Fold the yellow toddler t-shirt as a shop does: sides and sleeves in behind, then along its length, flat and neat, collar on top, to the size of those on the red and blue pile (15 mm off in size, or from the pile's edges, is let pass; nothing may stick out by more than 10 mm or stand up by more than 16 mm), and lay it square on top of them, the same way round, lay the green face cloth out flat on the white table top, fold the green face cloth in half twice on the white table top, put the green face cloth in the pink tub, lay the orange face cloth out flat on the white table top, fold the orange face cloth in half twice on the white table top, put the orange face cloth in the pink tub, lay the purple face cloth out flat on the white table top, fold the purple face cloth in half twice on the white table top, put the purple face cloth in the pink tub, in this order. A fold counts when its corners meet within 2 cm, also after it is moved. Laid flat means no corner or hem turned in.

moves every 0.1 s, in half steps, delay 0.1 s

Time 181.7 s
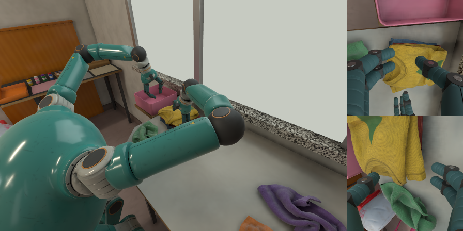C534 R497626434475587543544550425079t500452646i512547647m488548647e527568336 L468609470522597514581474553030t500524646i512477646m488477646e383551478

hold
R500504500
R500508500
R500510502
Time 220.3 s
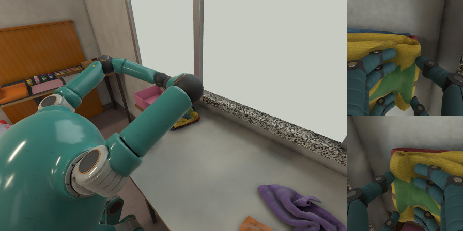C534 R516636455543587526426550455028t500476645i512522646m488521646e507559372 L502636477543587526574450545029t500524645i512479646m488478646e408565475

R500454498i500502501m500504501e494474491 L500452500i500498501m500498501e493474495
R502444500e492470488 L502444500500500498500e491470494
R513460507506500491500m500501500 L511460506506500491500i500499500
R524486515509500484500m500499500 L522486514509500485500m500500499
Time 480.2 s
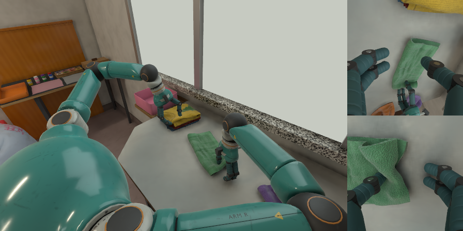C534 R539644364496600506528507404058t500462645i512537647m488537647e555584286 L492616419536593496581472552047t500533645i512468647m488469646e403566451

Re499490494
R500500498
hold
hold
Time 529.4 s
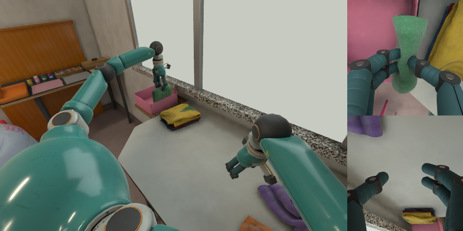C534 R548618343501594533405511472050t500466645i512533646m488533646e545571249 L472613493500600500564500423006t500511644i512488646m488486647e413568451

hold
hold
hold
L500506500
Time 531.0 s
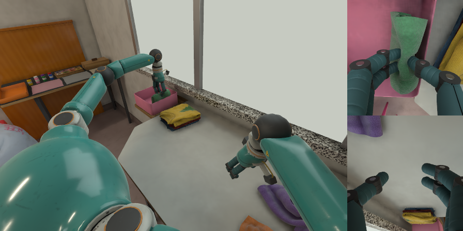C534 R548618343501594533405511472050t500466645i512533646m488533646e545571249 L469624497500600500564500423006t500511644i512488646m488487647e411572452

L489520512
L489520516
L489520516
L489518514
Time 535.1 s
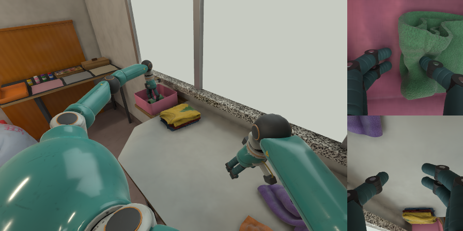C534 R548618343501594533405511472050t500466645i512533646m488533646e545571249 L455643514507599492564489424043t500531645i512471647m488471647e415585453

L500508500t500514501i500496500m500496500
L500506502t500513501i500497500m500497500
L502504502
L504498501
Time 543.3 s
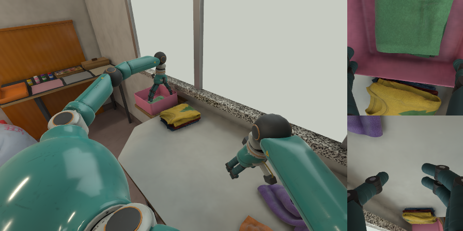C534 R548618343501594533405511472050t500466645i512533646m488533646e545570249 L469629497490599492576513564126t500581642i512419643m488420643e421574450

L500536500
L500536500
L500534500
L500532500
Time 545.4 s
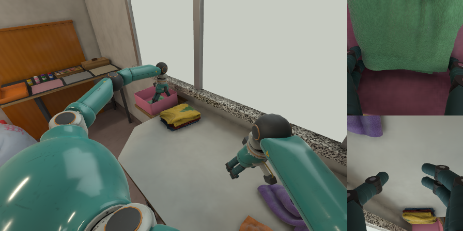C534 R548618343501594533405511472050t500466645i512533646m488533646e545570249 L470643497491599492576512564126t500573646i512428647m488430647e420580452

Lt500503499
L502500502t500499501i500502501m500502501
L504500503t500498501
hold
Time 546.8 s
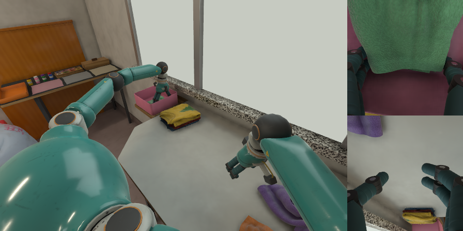C534 R548618343501594533405511472050t500466645i512533646m488533646e545570249 L471642498491599493576511564108t500564649i512439650m488439650e421580451

Lt500492500i500503499m500502499
Li500504499m500503499
Lt500497499i500501499m500501499
Lt500500498i500499498m500499498
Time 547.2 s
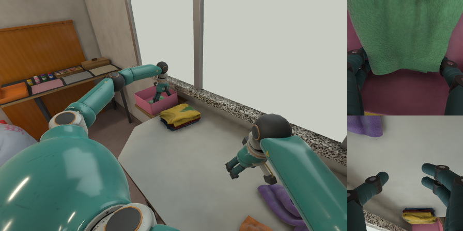C534 R548618343501594533405511472050t500466645i512533646m488533646e545570249 L471642498491599492576512564096t500557649i512443649m488443650e422580451

Lt500501498
Lt500501498m500498498
Li500500499m500500499
L500500500m500500499
L498500500t500503500i500498500m500498500
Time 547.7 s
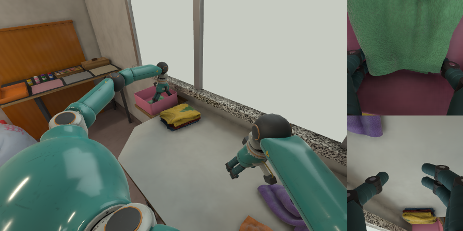C534 R548618343501594533405511472050t500466645i512533646m488533646e545570249 L471643498490599492576512564099t500558646i512442647m488442648e422581451

L496500497t500504499i500496499m500496499
L495500497t500511499i500488499m500489499
L495500497t500505499i500495499m500495499
L496500497t500509500i500491500m500491500
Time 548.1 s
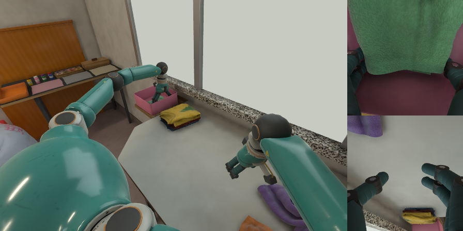C534 R548618343501594533405511472050t500466645i512533646m488533646e545570249 L470643497490599492576512564113t500565646i512435647m488436647e421580452

L496500497t500502500i500499500m500499500
L496502497t500506500i500494500m500494500
L496502497t500502500i500498500m500499500
L495500497t500504500i500495500m500495500
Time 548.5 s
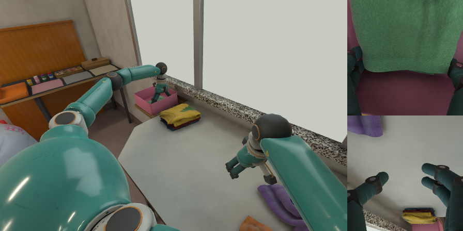C534 R548618343501594533405511472050t500466645i512533646m488533646e545570249 L469643497491599492576512563124t500571646i512430647m488430647e419580452

L495500497t500504500
L497500495t500504500i500497500m500497500
L497502495t500503499
Lt500502499
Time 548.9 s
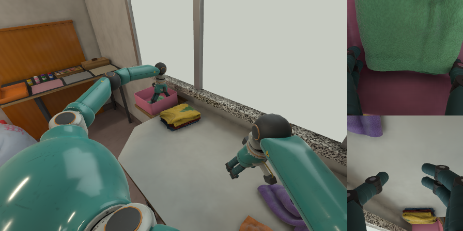C534 R548618343501594533405511472050t500466645i512533646m488533646e545570249 L468643496491599492576512564126t500576646i512425646m488426647e417579452

L500500500
L500492502
L502484502
L502478502t500499501
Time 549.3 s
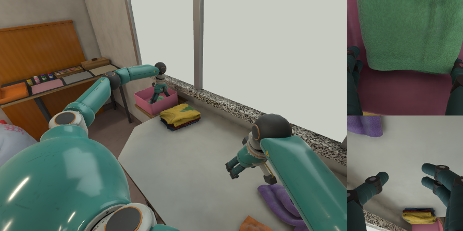C534 R548618343501594533405511472050t500466645i512533646m488533646e545570249 L468642496491599492576512564126t500577645i512425646m488426647e417579452

L504474501
L504470501502500498500
L502470502503500496500t500499500
L500468502503500496500
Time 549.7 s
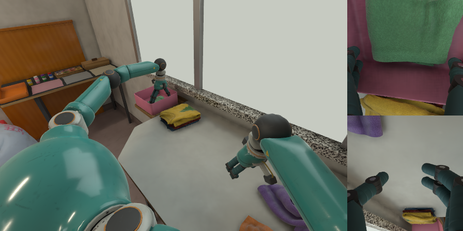C534 R548618343501594533405511472050t500466645i512533646m488533646e545570249 L469636496491599493576511564126t500576646i512425646m488426647e417577452

L500466502503500495500
L500466502505500495500
L500464502505500495500
L500466502503500495500e490478498
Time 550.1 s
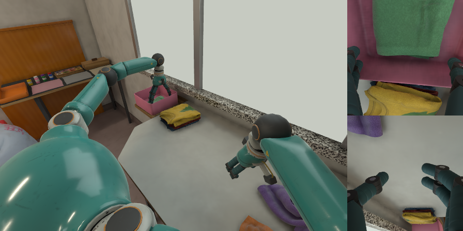C534 R548618343501594533405511472050t500466645i512533646m488533646e545570249 L469629497495600496577506564126t500576645i512425646m488426647e415574452

L500468502503500496500
L497470504503500496500
L497474504503500496500
L498478502503500496500
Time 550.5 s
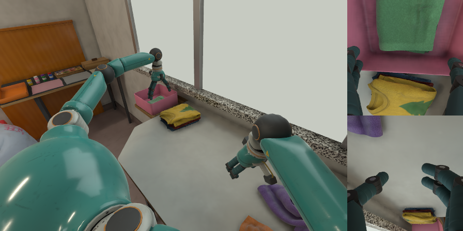C534 R548618343501594533405511472050t500466645i512533646m488533646e545570249 L468622497498600498577503564126t500576645i512425646m488426647e412570451

L500480500
L500488500502500498500
hold
L498500502500500500500
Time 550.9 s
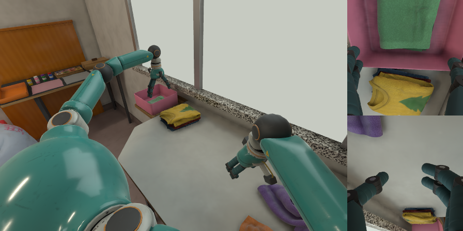C534 R548618343501594533405511472050t500466645i512533646m488533646e545570249 L468618497500600500577500564126t500576645i512425646m488426647e411568451

hold
L500502500
hold
hold
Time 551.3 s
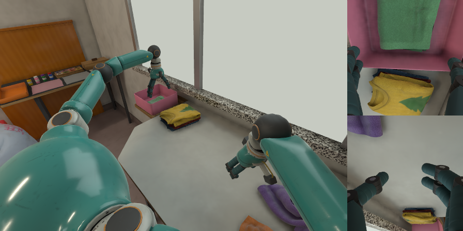C534 R548618343501594533405511472050t500466645i512533646m488533646e545570249 L468618498500600500577500564126t500576645i512425646m488426647e411568451

hold
hold
Li500501500
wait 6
L502500502t500498501i500501501m500502501
L504500503t500494503i500505502m500505502
L504500503t500495500i500505500m500505500
L503500505t500492499i500508499m500508499
L503502505t500499500i500499500m500499500
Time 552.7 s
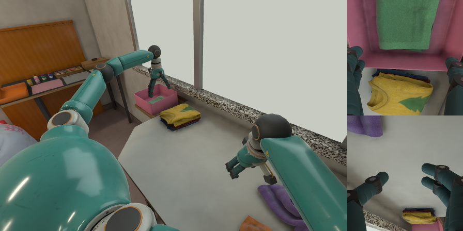C534 R548618343501594533405511472050t500466645i512533646m488533646e545570249 L469619498500600500577500564124t500571647i512430648m488430648e412568451

L505502505t500496501i500502501m500503501
L505502505t500498499i500503499m500503499
L503502505t500492499i500509499m500509499
L504502503t500492499i500508499m500508499
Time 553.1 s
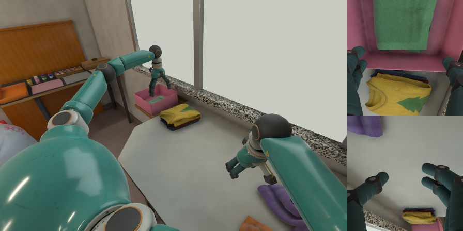C534 R548618343501594533405511472050t500466645i512533646m488533646e545570249 L470619499500600500577500564115t500566647i512434648m488434648e414569451

L505502505500500498500t500499500i500499500m500499500
L505502505t500496501i500502501m500502501
L505502505t500499499i500507499m500506499
L505502505t500491499i500510499m500510499
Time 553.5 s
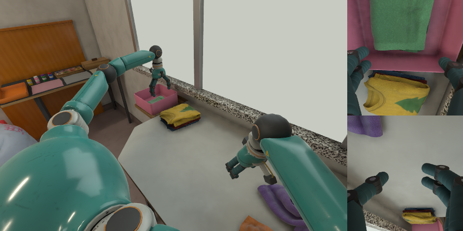C534 R548618343501594533405511472050t500466645i512533646m488533646e545570249 L470619500501600500577500564106t500561646i512438647m488438647e415569451

L505502505t500491499i500510499m500509499
L505504505502500500500t500491500i500505500
L505504505t500494500i500506500m500505500
L505504505t500495500i500506500m500505500
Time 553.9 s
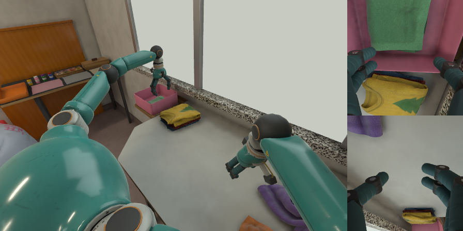C534 R548618343501594533405511472050t500466645i512533646m488533646e545570249 L472620501501600500577499564085t500552646i512449646m488449646e417570450

L505504505t500494500i500509500m500509500
L505504505t500493500i500505500m500505500
L505504505t500493500i500505500m500508500
L505504505500500498500t500493500i500505500m500505500
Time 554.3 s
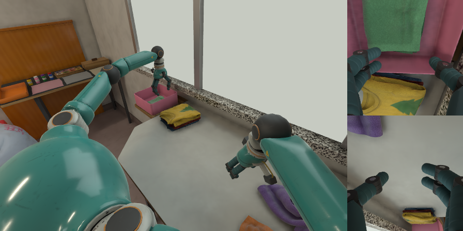C534 R548618343501594533405511472050t500466645i512533646m488533646e545570249 L473621502500600501577499564071t500545646i512457646m488456646e420570450

L505504505t500496500i500505500m500505500
L507506505t500496500i500505500m500505500
L509506506t500495500i500505500m500505500
L509508506t500495500i500505500m500505500
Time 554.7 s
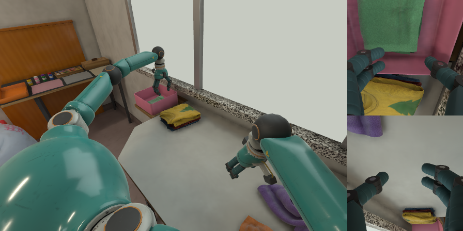C534 R548618343501594533405511472050t500466645i512533646m488533646e545570249 L474622504501600501577498564059t500539646i512462646m488462646e422571450

L507510507t500495500i500505500m500505500
L507512507502500498500t500495500i500505500m500505500
L509512508t500495500i500505500m500505500
L507514507t500495500i500505500m500505500
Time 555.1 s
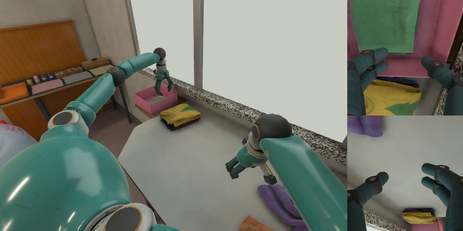C534 R548618343501594533405511472050t500466645i512533646m488533646e545570249 L476624505502600501577498564048t500533646i512468646m488467647e425573449

L507516505t500494500i500505500m500505500
L505516505t500494500i500505500m500505500
L504516503t500495500i500505500m500505500
L502516500i500505500m500505500
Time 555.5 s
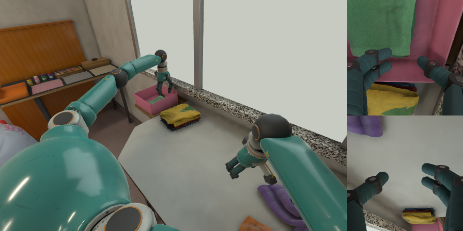C534 R548618343501594533405511472050t500466645i512533646m488533646e545570249 L477627506502600502577497564036t500526646i512473646m488473647e428575448

L502518500t500496499i500502500m500502500
L500518502t500492498i500505499m500505499
L500520500500500498500t500501500i500501500m500501500
L500522500t500502500
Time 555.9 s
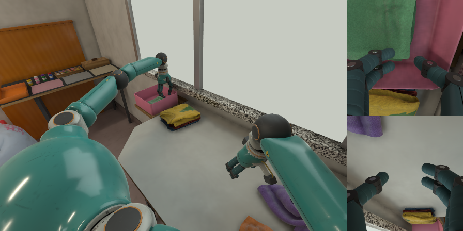C534 R548618343501594533405511472050t500466645i512533646m488533646e545570249 L477631507502600502577497564026t500521645i512477646m488477646e428577449

L500524500t500504501
L502526500
L502526500
L500528500
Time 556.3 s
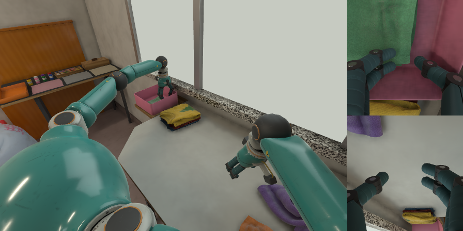C534 R548618343501594533405511472050t500466645i512533646m488533646e545570249 L477636507503600502577497564027t500523645i512478646m488478646e427579450

L500526500
L500516500
hold
hold
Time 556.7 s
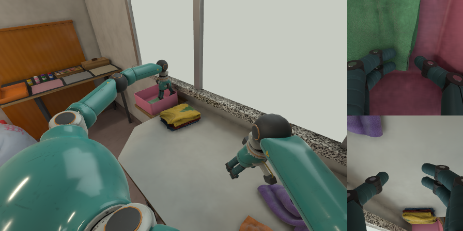C534 R548618343501594533405511472050t500466645i512533646m488533646e545570249 L477641507503600502577497564028t500523645i512478646m488478646e426581450

L498502502497500505500
L498504502494500509500t500496499i500502500m500502500
L500506500494500509500t500497500i500503500m500503500
L496504497495500507500i500501500m500501500
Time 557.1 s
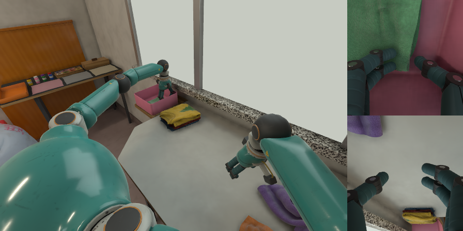C534 R548618343501594533405511472050t500466645i512533646m488533646e545570249 L477641507500600500577501564026t500522645i512479646m488479646e431583448

L495504493495500507500t500496499i500503499m500504499e550518473
L495502493t500495499i500503500
L496502497t500497500i500501501m500501501
Lt500497501i500502502m500502502
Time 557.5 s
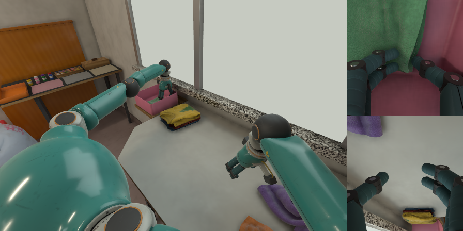C534 R548618343501594533405511472050t500466645i512533646m488533646e545571249 L476642506495600496576506564017t500517645i512484645m488483645e441586444

L498500502503500496500t500497501i500502501
L496500499505500495500t500496501i500504501m500503501
L493500496505500493500t500496500i500505500m500505500
L495500497505500493500t500497499i500502499m500503499
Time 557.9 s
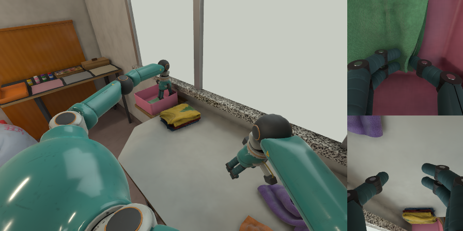C534 R548618343501594533405511472050t500466645i512533646m488533646e545571249 L476641505497600498577504564011t500514646i512486647m488486647e431583448

L496500497505500493500t500493497i500505498m500505498
L498502500504500493500t500493497i500505498m500505498
L498502500
hold
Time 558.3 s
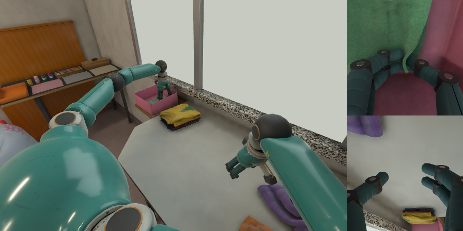C534 R548618343501594533405511472050t500466645i512533646m488533646e545571249 L475641505502600502577498564002t500509644i512490646m488490646e421581452

hold
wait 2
L500498500
L500494500
L500490500
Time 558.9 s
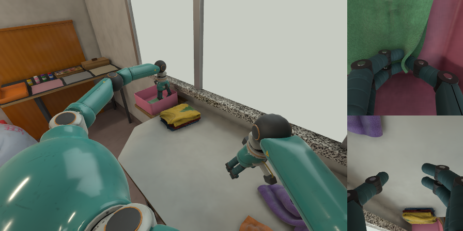C534 R548618343501594533405511472050t500466645i512533646m488533646e545571249 L475641505502600502577497564001t500508644i512490645m488491645e420580452

L500488500
L500490498
L500492498
L500494500
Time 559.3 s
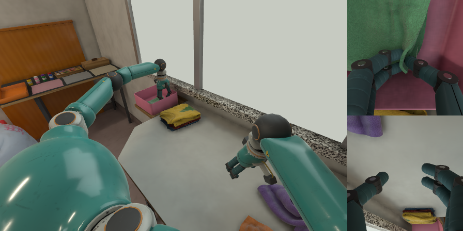C534 R548618343501594533405511472050t500466645i512533646m488533646e545571249 L475639504503600502577497564000t500508644i512491645m488491645e420579452

hold
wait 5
L502500500
L504500501t500499500i500501500m500501500
L504500503t500504501i500498501m500497501
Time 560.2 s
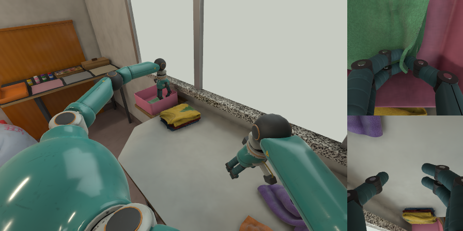C534 R548618343501594533405511472050t500466645i512533646m488533646e545571249 L475638505503600502577497564000t500508644i512491645m488491645e420579452

L504500503t500507501i500496501m500495501
L504500503t500507501i500495501
Lt500504501
Li500498500
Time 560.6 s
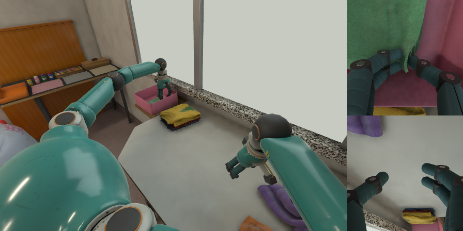C534 R548618343501594533405511472050t500466645i512533646m488533646e545571249 L476638505503600502577497564009t500514645i512488646m488487646e422580451

hold
hold
L500504502
L500506500
L500508500
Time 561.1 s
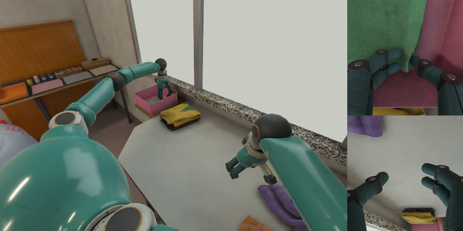C534 R548618343501594533405511472050t500466645i512533646m488533646e545571249 L476639505502600502577497564012t500515646i512486646m488486646e422580451

L500506500t500497500i500503500m500503500
L500504500t500497499i500502500m500502500
L498502498t500494498i500504499m500504499
Lt500494498i500504499m500504499
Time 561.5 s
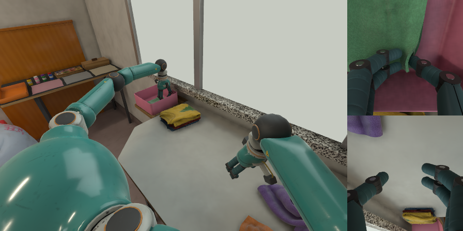C534 R548618343501594533405511472050t500466645i512533646m488533646e545571249 L476640505503600502577497564008t500513645i512488646m488488646e422580451

L498500500
L498500500m500503499
Li500502499
Lt500498499m500502499
